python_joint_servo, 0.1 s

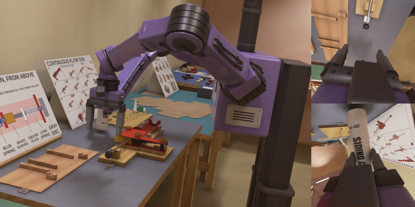R joints 106 5 42 86 -58 -136 18, 557 -223 117, 31 -90 -30, 95 32 0, 49. L joints 134 45 41 114 -43 -78 -28, 462 210 145, -1 -1 -100, -98 19 0, 87. Torso joints 769. Base. Camera 228 1367 492, 7 -98 -21, -99 -10 12
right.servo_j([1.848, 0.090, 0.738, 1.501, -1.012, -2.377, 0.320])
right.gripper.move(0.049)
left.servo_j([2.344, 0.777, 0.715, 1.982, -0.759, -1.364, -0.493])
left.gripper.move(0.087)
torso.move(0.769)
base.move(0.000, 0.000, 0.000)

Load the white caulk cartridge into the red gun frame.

right.servo_j([1.933, 0.192, 0.815, 1.609, -0.977, -2.358, 0.316])
right.gripper.move(0.041)
left.servo_j([2.344, 0.777, 0.714, 1.984, -0.762, -1.362, -0.492])
